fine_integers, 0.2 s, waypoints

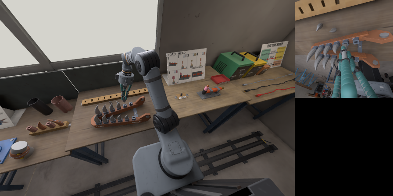R 547 188 145, -17 28 -94, 49 -81 -33, 15. Base. Camera 14 148 729, 63 -17 -76, -27 -96 0
54688,18838,14549,-27105,-7620,1301,1516,0,0,0

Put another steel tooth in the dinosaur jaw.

53504,19161,13704,-26351,-9021,1204,0,-1,9,0
